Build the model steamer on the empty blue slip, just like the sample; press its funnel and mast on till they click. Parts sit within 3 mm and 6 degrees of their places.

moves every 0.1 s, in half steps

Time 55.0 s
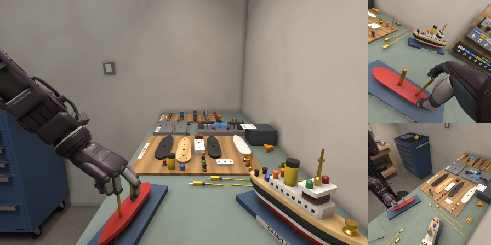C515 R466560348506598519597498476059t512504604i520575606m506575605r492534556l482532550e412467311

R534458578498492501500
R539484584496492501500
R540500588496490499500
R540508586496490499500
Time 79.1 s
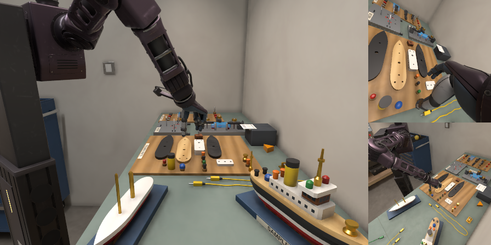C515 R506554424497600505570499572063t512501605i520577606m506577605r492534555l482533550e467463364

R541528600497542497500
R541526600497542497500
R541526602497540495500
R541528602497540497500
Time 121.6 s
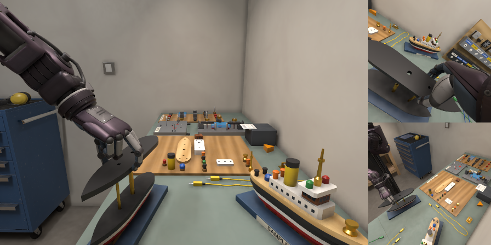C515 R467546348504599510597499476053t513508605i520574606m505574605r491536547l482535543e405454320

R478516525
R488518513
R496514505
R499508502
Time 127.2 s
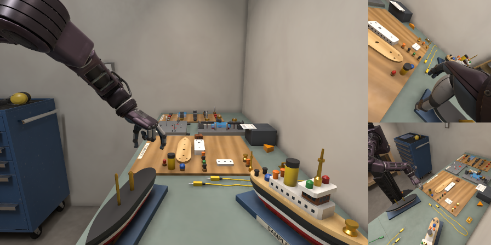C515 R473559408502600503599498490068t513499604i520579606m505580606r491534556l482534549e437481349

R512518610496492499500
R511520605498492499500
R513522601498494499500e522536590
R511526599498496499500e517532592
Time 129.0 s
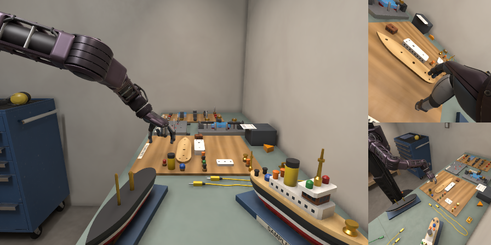C515 R477569444502600500600498496068t513499604i520579606m505580606r491534556l482534549e444496383

B507493501
B516482501
B525471502
B529466503
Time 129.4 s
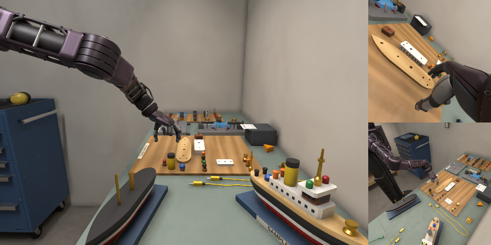C515 R485568445502600500600498496068t513499604i520579606m505580606r491534556l482534549e453496384

B527469503
B518480501
hold
hold
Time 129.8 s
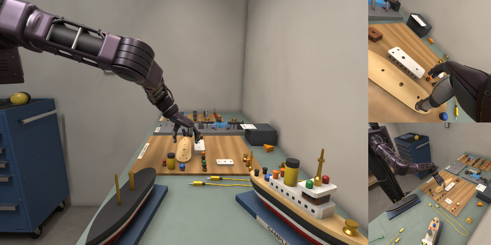C515 R500570447501600500600499496068t513499604i520579606m505580606r491534556l482534549e466496386

hold
hold
hold
hold
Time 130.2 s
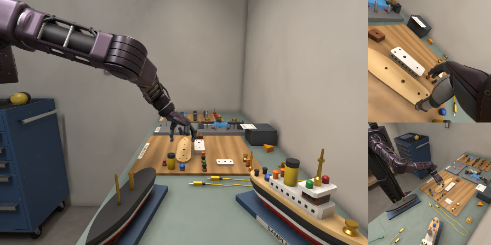C515 R498569446502600500600498496068t513499604i520579606m505580606r491534556l482534549e465496386

hold
hold
hold
hold
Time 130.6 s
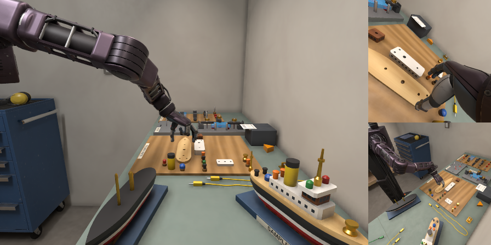C515 R498569446502600500600498496068t513499604i520579606m505580606r491534556l482534549e465496386

hold
R499516496
R500530494
R498538491
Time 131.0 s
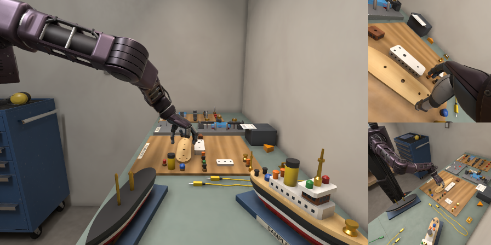C515 R498572446502600500600498496068t513499604i520579606m505580606r491534556l482534549e465498386

R500534492
R499520496
hold
hold
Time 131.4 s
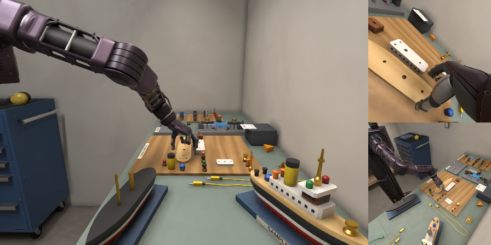C515 R499577445502600500600498496068t513499604i520579606m505580606r491534556l482534549e464500387

hold
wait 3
R496510499
R496522499
R496528499
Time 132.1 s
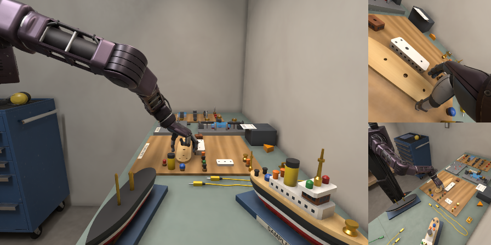C515 R498580445502600500600498496068t513499604i520579606m505580606r491534556l482534549e464501387

R496526501
R496522501
R498518501
R498510499
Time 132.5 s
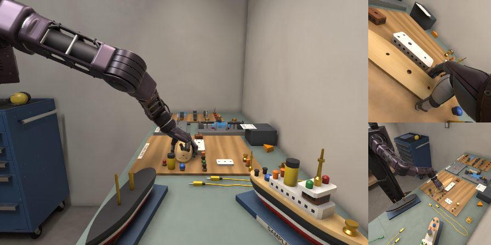C515 R498584445502600500600498496068t513499604i520579606m505580606r491534556l482534549e462504389

hold
hold
Rt500505500i500496500m500495500l501499501
hold
Rt500505500i500496500m500495500
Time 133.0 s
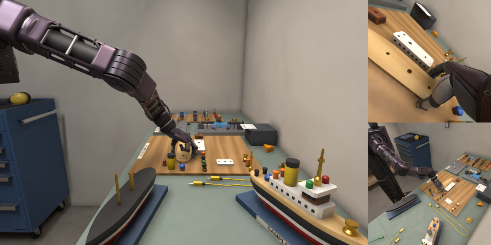C515 R498584445502600500600498496060t513503604i520576605m505576606r491534556l482533550e462504389

Rt500505500i500496500m500495500
Rt500505500i500496500m500495500
Rt500501500i500496500m500500499
Rt500503500i500499500m500499499
Rt500508500i500498500m500497499r500500498l500500499
Rt500513500i500496500m500494500l500500498
Rt500514500i500495500r500500497
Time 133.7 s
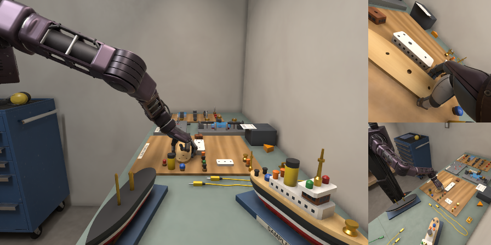C515 R498584445502600500600498496055t513506605i520574605m505573605r491533554l482533549e462504389

Ri500494500m500493500l501500498
R487498500m500493499r500500498l501500498
R479498500r500500498
R481498501i499493500r500500498l500500498
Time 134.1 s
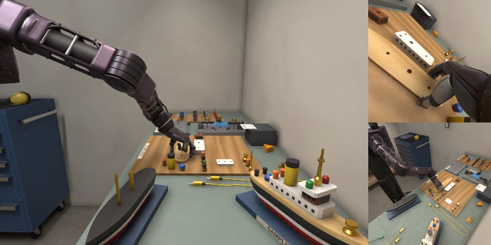C515 R496584445502600500600498496055t513506605i520573605m505573605r492533552l483533547e462504388

R489498501
Rr500500498l500500498
hold
Ri500494500r500501498l500501498
Rt500507500i500497500m500497500r500500499l500500499
Rt501500500i499500500m500499500r500500501l500500501
Rt500498500i500502500m500502500
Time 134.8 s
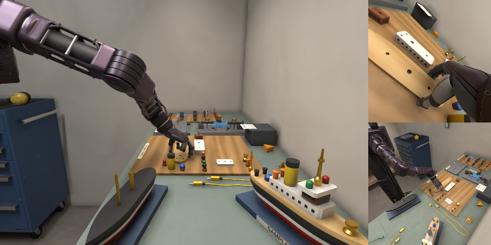C515 R495584445502600500600498496056t513505605i519574605m505573605r492533550l482533545e462504388

Rt500496500i500504500m500504500
Rt500496500i500505500m500505500
Ri500503500m500504500
Ri500502500r500500502l500500501
Rr500501503l500500503
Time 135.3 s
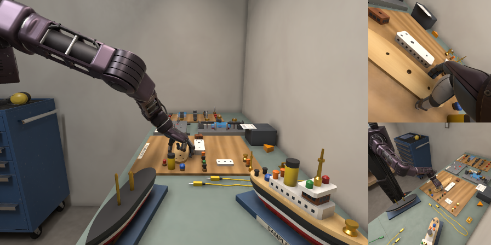C515 R495584445502600500600498496065t513500605i519578605m505578605r492533551l482533546e462504388

R498494499
R498486499t500499500r500501503l501500503
R498480501r500500502l500500501
R498480501l500500501
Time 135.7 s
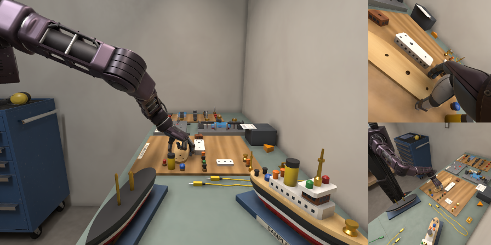C515 R495582445502600500600498496067t513500605i519579605m505579605r492534555l482533549e463503387

R498486501l500500501
Rr500500501
hold
R498498499
hold
R498496501
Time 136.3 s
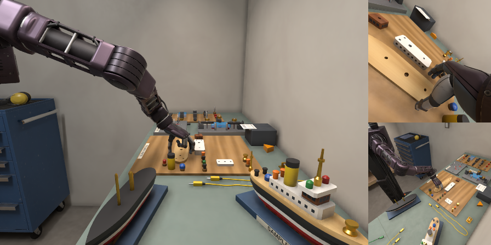C515 R495580445502600500600498496067t513499605i519579605m505579605r492534556l482533550e463502387

R497486510
R497478524e504488516
R498480543502500501500
R500488556504500499500
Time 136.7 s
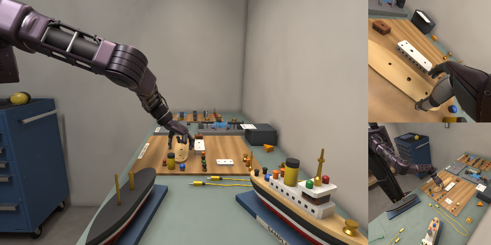C515 R495577449501600501600499496067t513499605i519579605m505579605r492534556l482533550e463501390

R499496554
R500498544502500499500
R499498525
hold
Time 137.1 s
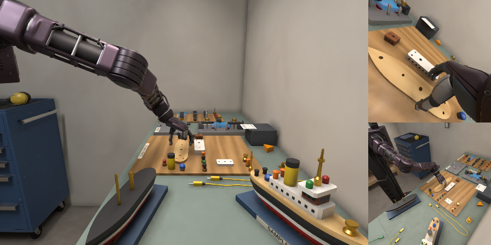C515 R496577458502600503600498496067t513499605i519579605m505579605r492534556l482533550e462503397

hold
hold
hold
hold
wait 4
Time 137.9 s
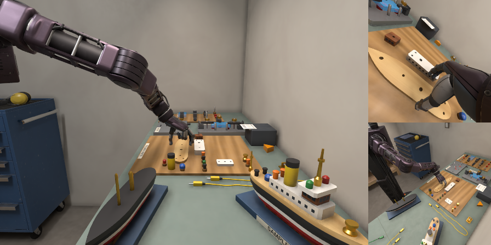C515 R496577458502600503600498496067t513499605i519579605m505579605r492534556l482533550e462503397

R498510501502502501500
R498520501
R498526501
R498524499
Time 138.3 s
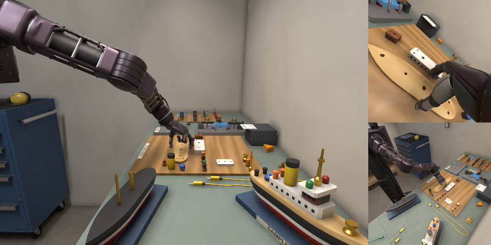C515 R496581458501600504600499496067t513499605i519579605m505579605r492534556l482533550e461505398

R498522499
R498518499
R498510501
hold
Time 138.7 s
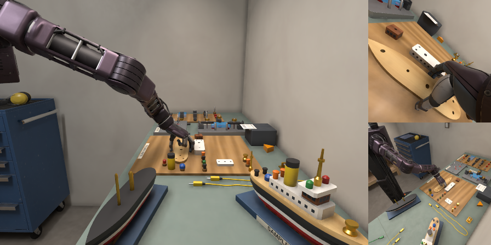C515 R496584458501600504600499495067t513499605i519579605m505579605r492534556l482533550e460507399

R498500499
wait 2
Rt500504500i500496500m500495500
hold
Ri500496500m500495500
Rt500504500i501496500m500495500
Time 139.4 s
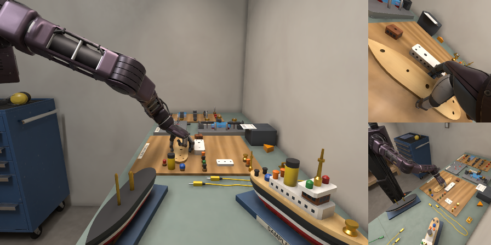C515 R496584458502600504600499495059t513503605i520574605m505575605r492534556l482533550e460507399

Ri501496500m500495500
Rt500504500i500496500m500495500
Rt500499500i500501500m500499500
Rt500510500i499496500m500495499r500500499l500500499
Rt501522498i499490499m500490498r500500497l500500498
Rt501531496i499485499m500486498l501500498
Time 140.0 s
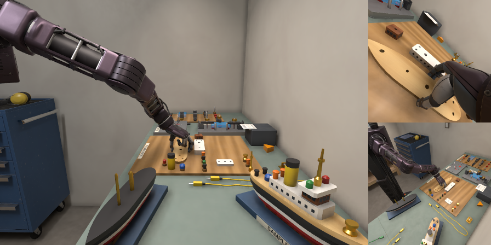C515 R496584458501600504600499496054t513505605i520572605m505572605r492534554l482533549e460507399

R498490499m500487498l501500498
R498474499t502531495i499485499m500485498r500500498l501501498
R498460499m499485497r500500498l500500498
R496452499r500500498l500500498e515472486
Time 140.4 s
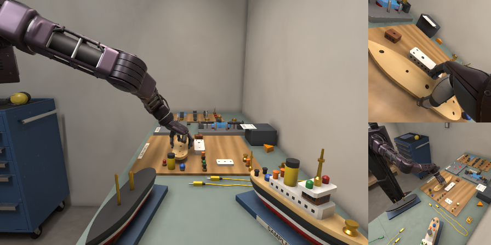C515 R496579458502600504600499496053t513506605i520572605m505572605r492534551l482533546e461505398

R495440490500496500500r500500498l500500498e519462472
R491422474500490500500
R484416449500480500500m500485497r500500498l500501498
R475430422500470500500
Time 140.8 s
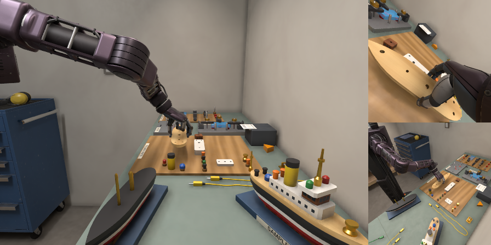C515 R494565452502600504600498505053t513506605i520572605m505572605r492534549l482534544e465497388

R470448404500462500500
R468464397500458500500r500501499l500501499
R468472397500458500500
R468476397500458500500
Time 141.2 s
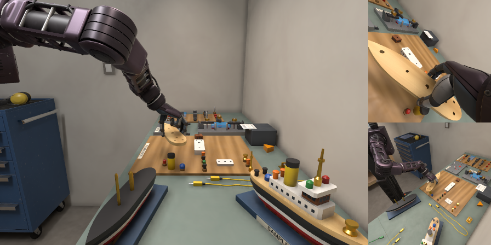C515 R488558431501600504595498532053t513506605i520572605m505572605r492535548l482535543e463487363

R468478397499458502500r499501499
R468476397499458502500
R470476397499458502500
R470476397500458500500e432438413
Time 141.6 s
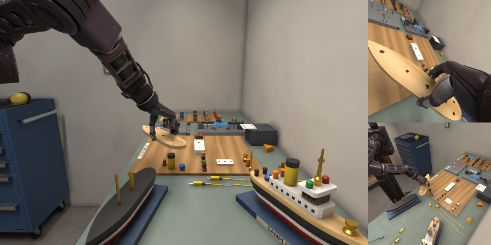C515 R482553410499600504581498558053t513506605i520572605m505572605r491535547l482535543e453474342

R469476399501458502500
R467476399501458502500
R471476400500458500500
R473476400500460500500
